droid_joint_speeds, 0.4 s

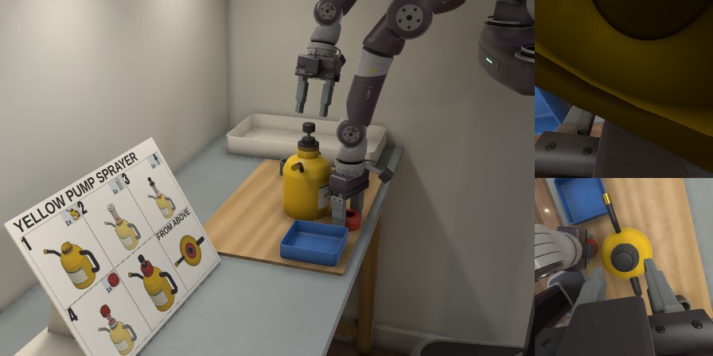R joints -24 56 10 72 30 30 -72, 541 87 266, 12 33 -94, 95 -32 1, 50. L joints -3 68 44 54 0 15 -30, 444 169 26, -1 0 -100, -55 -84 0, 59. Torso joints 911. Camera 452 1504 694, 12 -91 -39, -99 -14 0

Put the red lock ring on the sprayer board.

[-0.03, 0.18, 0.00, -0.14, 0.02, -0.05, 0.03, 0.53, 0.00, 0.00, 0.00, 0.00, 0.00, 0.00, 0.00, 0.49, 0.000]
